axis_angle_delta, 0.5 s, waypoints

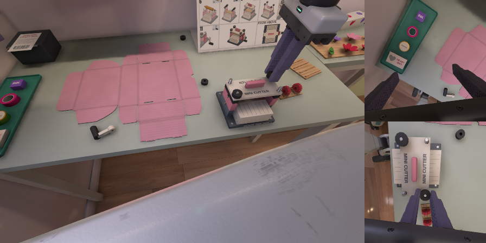R 375 -371 109, 0 0 -100, 95 -30 0, 23. L 550 300 218, 0 0 -100, 50 -87 0, 128. Base. Head -19 57. Camera 136 -23 391, 51 -18 -84, -33 -94 0

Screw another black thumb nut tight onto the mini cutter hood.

right position: 0.0 0.0 0.1; rotation: 0.00 0.00 -1.00 68.1; gripper: 0.0
left position: 0.0 0.0 0.0
base: 0.0 0.0 0.0
head: 0.7 -0.5
